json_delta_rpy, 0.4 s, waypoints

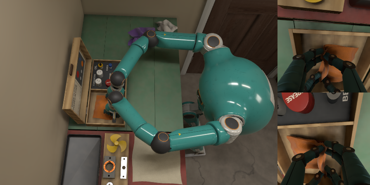R 620 -21 792, 10 3 -99, -99 6 -10, 0, tips 0 -7 143, 12 9 145, -12 9 145. L 628 66 795, 10 -4 -99, 99 -5 10, 0, tips 0 7 143, 12 -9 145, -12 -8 145. Base. Camera 559 579 2126, -5 -43 -90, -100 4 4

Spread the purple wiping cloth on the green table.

{"right": {"position": {"x": -1.7, "y": 0.3, "z": 0.7}, "rotation": {"roll": -0.1, "pitch": 0.6, "yaw": 0.4}, "grip": 0.18, "thumb": {"thumb_x": 0.0, "thumb_y": -14.0, "thumb_z": 3.0}, "index": {"index_x": 0.0, "index_y": 10.0, "index_z": 2.0}, "middle": {"middle_x": 0.0, "middle_y": 11.0, "middle_z": 2.3}}, "left": {"position": {"x": -0.9, "y": -0.5, "z": 0.0}, "rotation": {"roll": 0.1, "pitch": 0.3, "yaw": 0.0}, "grip": 0.17, "thumb": {"thumb_x": 0.0, "thumb_y": 12.6, "thumb_z": 2.7}, "index": {"index_x": 0.0, "index_y": -10.1, "index_z": 1.4}, "middle": {"middle_x": 0.0, "middle_y": -11.1, "middle_z": 1.2}}, "base": {"forward": 0.1, "left": 0.0, "turn_left": 0.0}}
